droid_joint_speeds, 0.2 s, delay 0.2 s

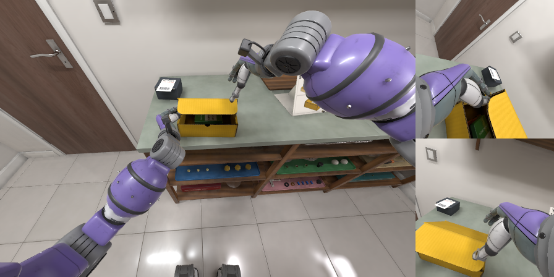R joints 97 44 -61 115 47 -75 75, 570 -80 1080, 19 34 -92, 98 -7 18, 77, tips 15 1 125, 21 92 126, 4 93 125, -12 93 122. L joints 40 20 -35 115 -33 -64 152, 588 111 977, 88 -45 -11, -42 -88 23, 4, tips 16 -36 125, 21 -53 126, 4 -57 126, -13 -57 122. Torso joints 437. Base. Head 0 50. Camera 161 0 1315, 64 0 -77, 0 -100 0

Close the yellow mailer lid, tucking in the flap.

[0.36, -0.73, -0.17, -0.94, 0.31, -0.44, -0.41, 0.05, 0.000, -0.010, 0.000, 0.000, 0.011, 0.000, 0.000, 0.012, 0.000, 0.000, 0.013, 0.000, 0.00, 0.00, 0.00, 0.00, 0.00, 0.00, 0.00, 1.00, 0.000, 0.000, 0.000, 0.000, 0.000, 0.000, 0.000, 0.000, 0.000, 0.000, 0.000, 0.000, 0.000, 0.000, 0.000, 0.00, 0.00, 0.00]
